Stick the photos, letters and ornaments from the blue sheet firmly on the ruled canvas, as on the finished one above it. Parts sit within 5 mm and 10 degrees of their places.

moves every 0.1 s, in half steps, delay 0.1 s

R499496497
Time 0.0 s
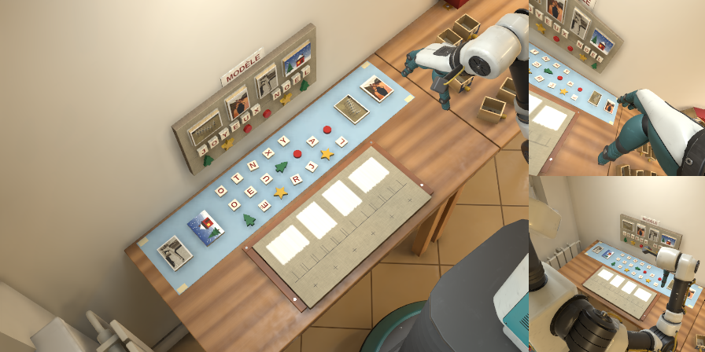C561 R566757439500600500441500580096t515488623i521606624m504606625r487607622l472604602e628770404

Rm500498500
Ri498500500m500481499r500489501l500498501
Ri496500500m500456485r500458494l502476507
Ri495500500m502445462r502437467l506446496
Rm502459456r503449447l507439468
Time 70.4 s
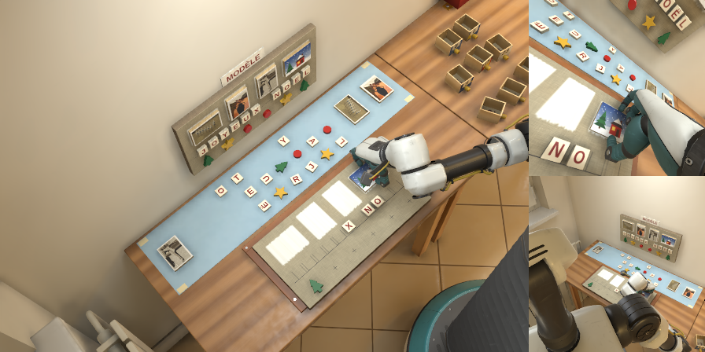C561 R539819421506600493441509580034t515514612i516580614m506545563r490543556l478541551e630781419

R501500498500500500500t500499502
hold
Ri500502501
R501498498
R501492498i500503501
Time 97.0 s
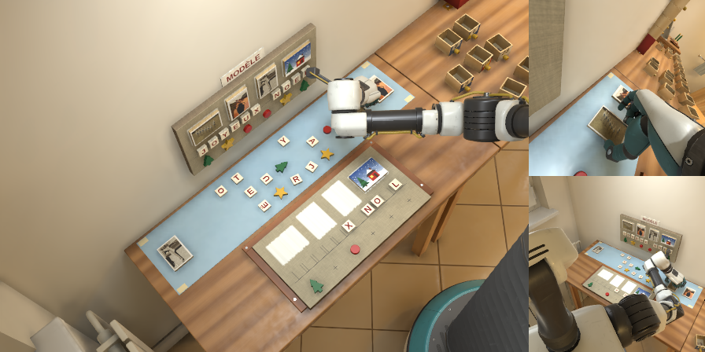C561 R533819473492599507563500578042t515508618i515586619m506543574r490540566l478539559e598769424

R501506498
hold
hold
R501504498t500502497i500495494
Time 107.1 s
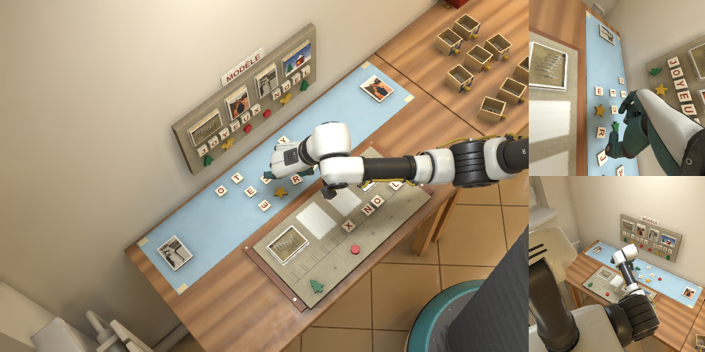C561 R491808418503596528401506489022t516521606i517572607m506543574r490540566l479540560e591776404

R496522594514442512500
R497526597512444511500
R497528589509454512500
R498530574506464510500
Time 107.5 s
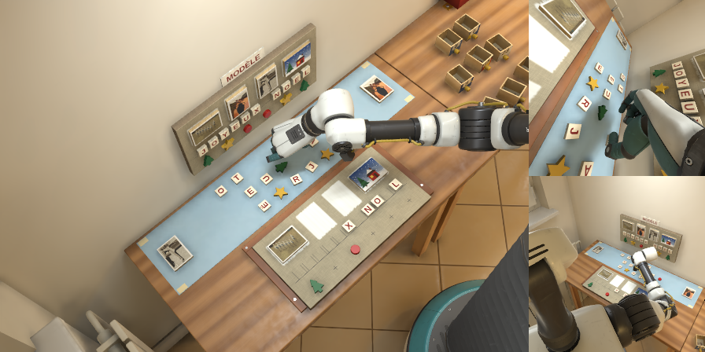C561 R489812438483592534413502451025t516519607i517574607m506543574r490540566l479539560e596769422

R500532550503476506500
R501528528503486504500
R501516510
R502504501
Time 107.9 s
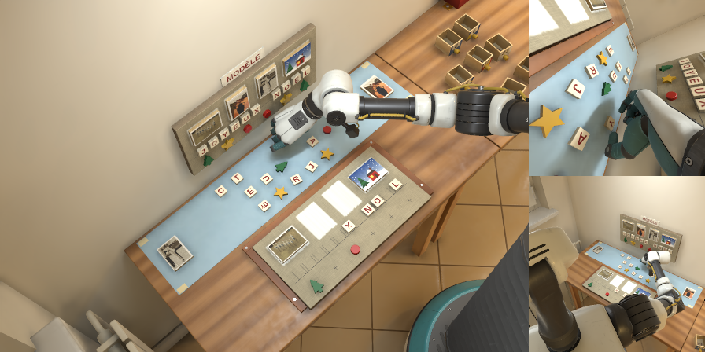C561 R488819450472590533424500436025t516519607i517574607m506543574r490540566l479539560e594765427

hold
hold
hold
R498506499500498500500t500505500i500495501
R494516499
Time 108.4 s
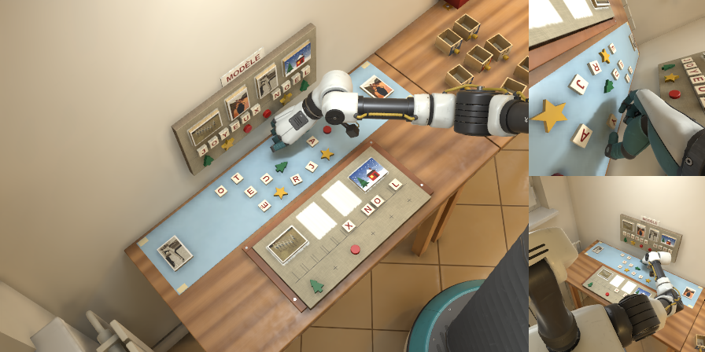C561 R488820450472590533424500435025t516519607i517574607m506543574r490540566l479539560e594764426

R494518499t501504500i501495500
R498512499i501494500
R503504499t501502500i501495500
Rt500502500i500495500
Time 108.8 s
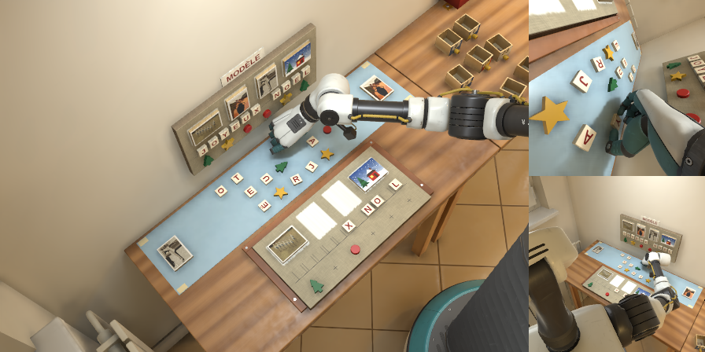C561 R487824450471590533425500434016t517524607i517567608m506543574r490540566l479539560e590764424

Rt500503500i500500499
R503498499t500504499i500501499
hold
Rt500504500
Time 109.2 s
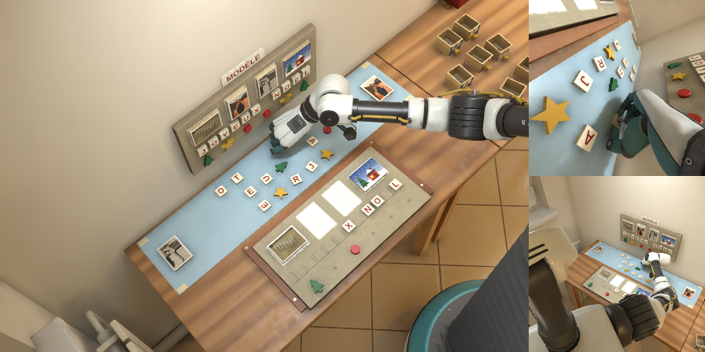C561 R487824450471590533425500434013t517528606i517567608m506543574r490540566l479539560e590764424

hold
Rt500503500
R503492499t500498500
R503490499t500500499i500497499m500500499r500500499l500500499
R504486497t501503498i501495498m500500497r500500497l500500497
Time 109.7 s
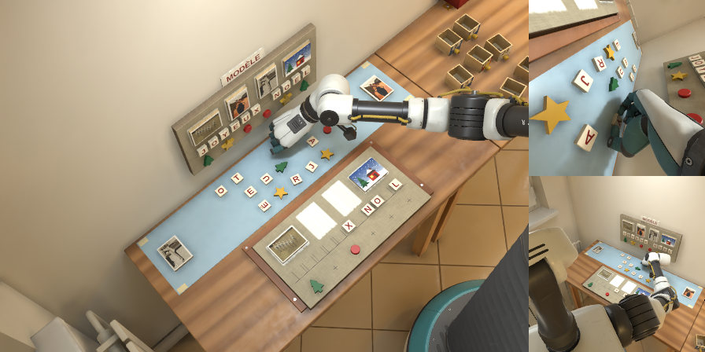C561 R487824450471590533425500434010t517530607i517567608m506543574r490540566l479539560e590764424

R504482497t501505498i501494498l501500497
R505470491t501505498i501495498m500500497r500500497
R506458481m500500497r500500497l501501497
R513450455m500500497
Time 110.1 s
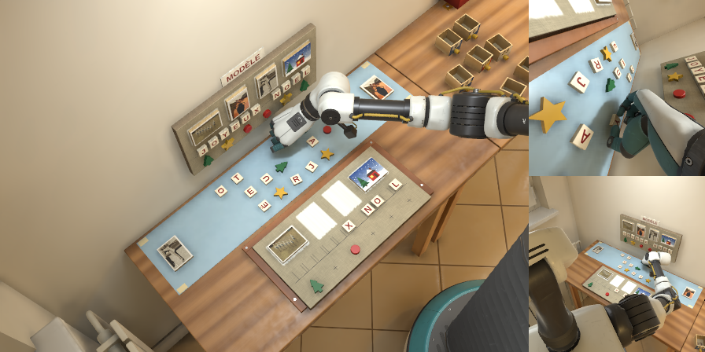C561 R487821450471590533425500434009t518531606i518565607m506544571r490540563l479539557e592764425

R520448431i501494498m500500497r500500497l500500498
R525454404t500505498m500500497r500500497l500500498
R528464390m500500497l500500498
R530476379498500499500
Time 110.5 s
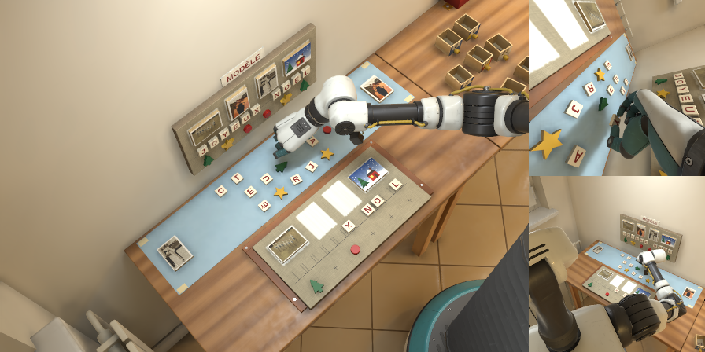C561 R490812438471590533425500434009t518530606i518565607m506544567r490540560l479540554e599767427

R530482379m500500497r500501498l500501498
R530488379496498498500
R531494380
R529498381t501506497m500501499r499501499l500501499
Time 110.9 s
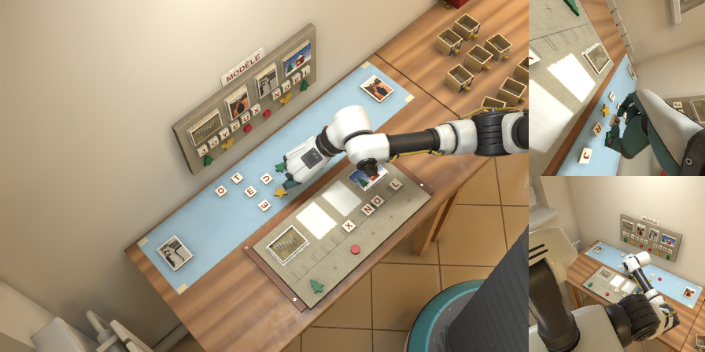C561 R496808414472590532425500434009t517530606i518565607m506544564r491541557l479541552e604776418

R530502379
R528506383498500499500
R528512387r500502499
R524516402499500497500
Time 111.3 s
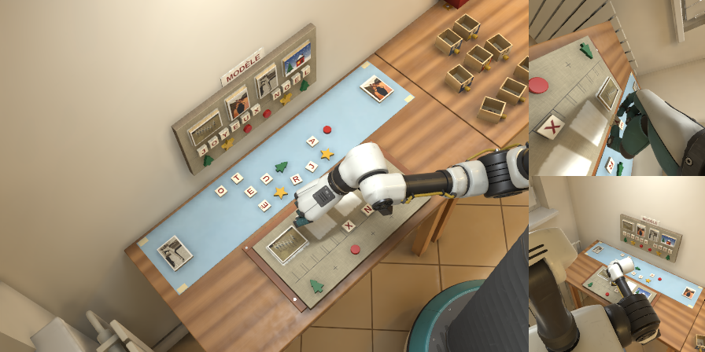C561 R501809390472591531425499434009t518531606i518565607m506545563r490542556l478542551e607786397

R522518418
R516522442
R509524462
R506516481
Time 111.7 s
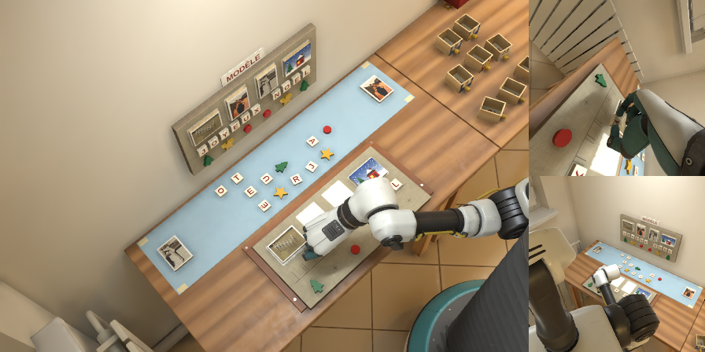C561 R505813373473591531425500434009t518531606i518565607m506545563r490543556l478542551e610789378

hold
hold
hold
R505504496501498503500
R506512494503498504500
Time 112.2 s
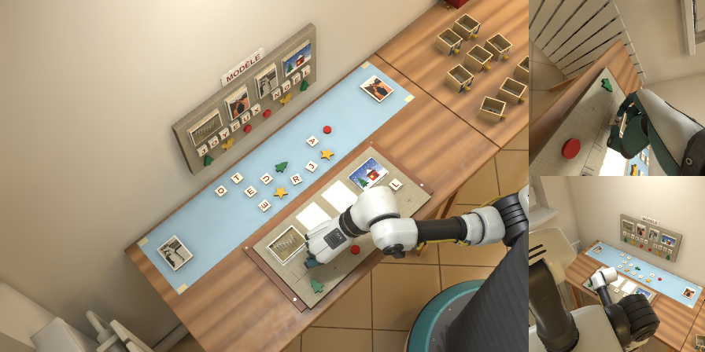C561 R506816371473591531425500434009t518531606i518565607m506545563r490543556l478542551e612790375

R507514495
R504510497
hold
R501500498
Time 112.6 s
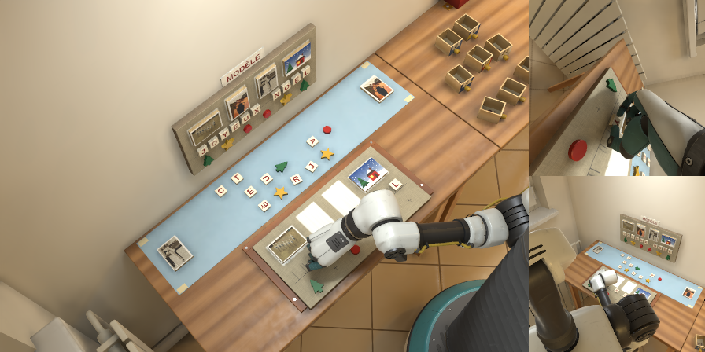C561 R507818370472591531426500433009t518531606i518565607m506545563r490543556l478542551e614790374

hold
hold
Rt500503499i500497499
Rt501500500i500499500
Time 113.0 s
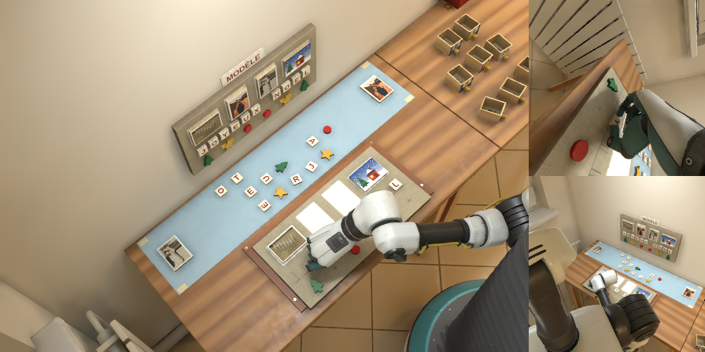C561 R507819370472591531426500433009t518531606i518565607m506545563r490543556l478542551e614790374

Rt500498500i500502500
Rt500496500i500504500
Rt499495501m500500501r500499501l500500501
Rt499496500m500499505r500498504l500499504
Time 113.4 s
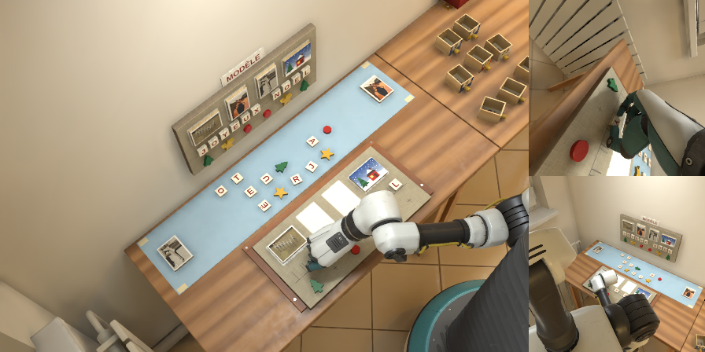C561 R507819370472591531426500433012t518529606i518566607m506545563r490543556l478542551e614790374

Rm500500506l501497504
Rm500500506r500499507l500499504
R503492499496500495500m500500506r500499505
R502486501490500485500m500499505r500500504l500500502
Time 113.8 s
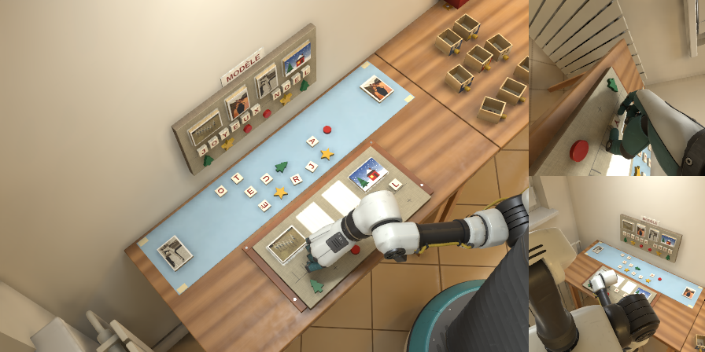C561 R507819370472591531426500433016t517525606i518569607m506544569r490541560l478540555e614790374

R503484506480500473500r500500502
R507488513472502464500r500500502l500500502
R511492517469502460500l500500502
R513496518470502463500
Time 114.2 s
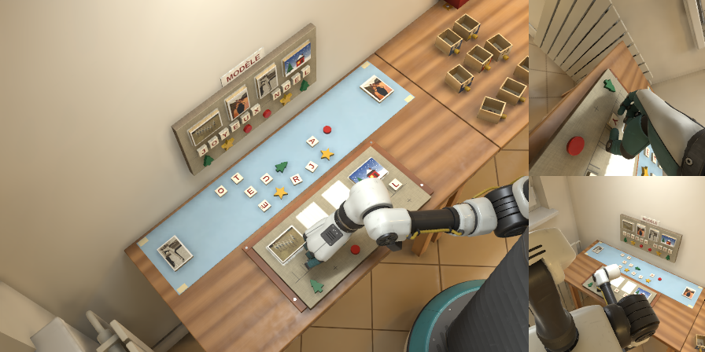C561 R508817371486597520426503433016t517525606i518569607m506543574r490541565l478540557e607788381

R513498514480502473500l501500501
R509500505l501500501
R505502498497500496500
R502506496l500499501
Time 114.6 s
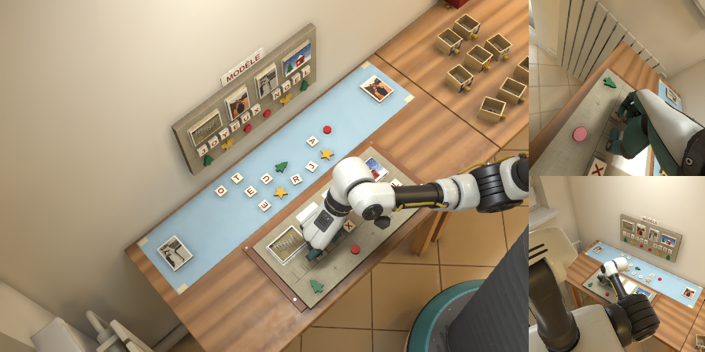C561 R510818374506600506426508434016t517525606i518569607m506543574r490541566l479540559e601785391

R501510498
R500512500
R503510499i499501501
hold
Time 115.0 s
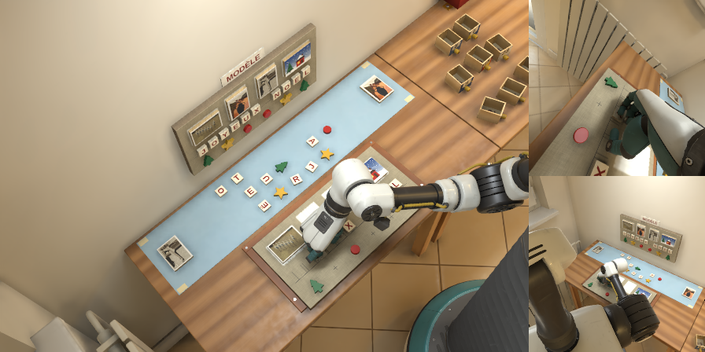C561 R510819373505600505426507433015t517525606i518567606m506543574r490540566l478539560e601785391

R504506500
R504500502i499503503
R504492502
R502486501i499503503
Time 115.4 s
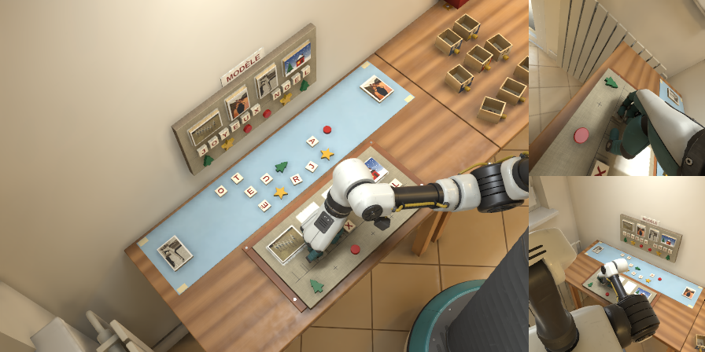C561 R510819373505600505426507433016t517525606i517568607m506543574r490540566l478539560e601785392

R501486498
R501488498i500501500
Ri500499499
hold
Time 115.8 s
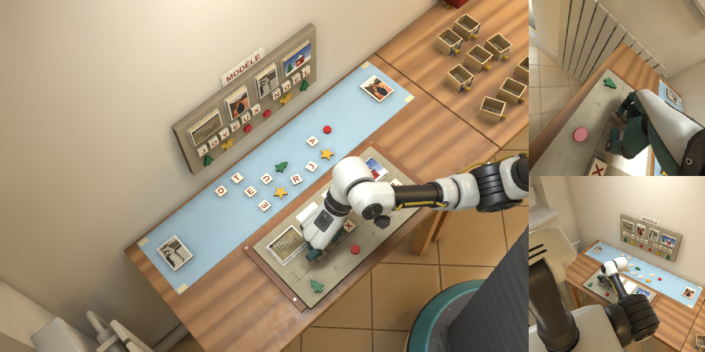C561 R510817374506600505426508433017t517525606i517571609m506543574r490540566l478539560e601785392

Ri500499499
R501494498t499494500i499505499
R498482504
R492468514
R476462539499500502500i500501500
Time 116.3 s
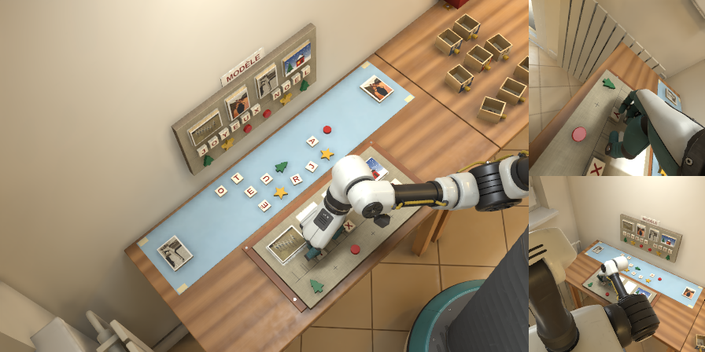C561 R510815374506600505426508433024t516520606i516574608m506543574r490540566l478539560e601785392

R459468562
R445480584497500501500
R437494598496502503500
R435508601
